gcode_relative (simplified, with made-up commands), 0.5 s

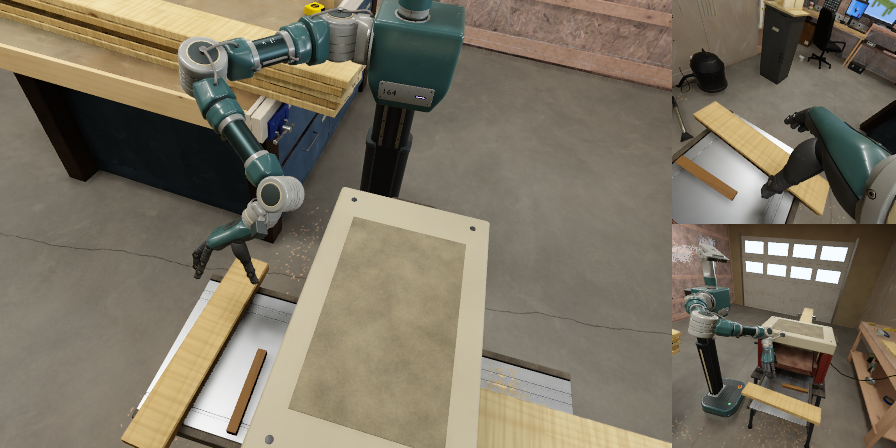R 608 -275 229, 36 3 -93, 11 -99 1, 96, tips 15 -12 123, 21 106 124, 4 106 125, -13 107 122, -28 104 102. Camera 1073 9 1003, -65 -9 -75, -21 98 6

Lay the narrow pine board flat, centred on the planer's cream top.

G91 G1 X44.3 Y-40.4 Z-101.2 A0.5 B-2.6 C-11.1 S96.0
